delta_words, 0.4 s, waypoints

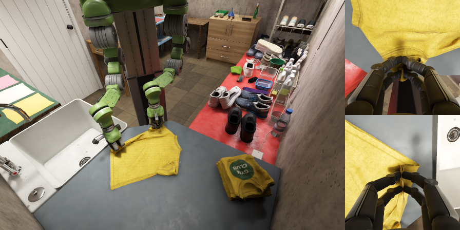R -325 717 517, 0 100 0, -74 0 67, 0, tips 19 -9 144, 18 6 143, -18 8 144, -18 -8 144. L -123 726 677, 0 100 -1, -99 0 -16, 0, tips 18 4 147, 18 -5 148, -18 -7 146, -18 8 146. Base. Camera 1621, -3 69 72, 100 5 0

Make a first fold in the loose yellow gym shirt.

R left 10 up 1 away 17 cw 7t500522488i500471482m500468480r500532480 L right 3 up 20 near 17 tipnear 2 cw 1t500472482i500540470m500537475r500463475 B500500500
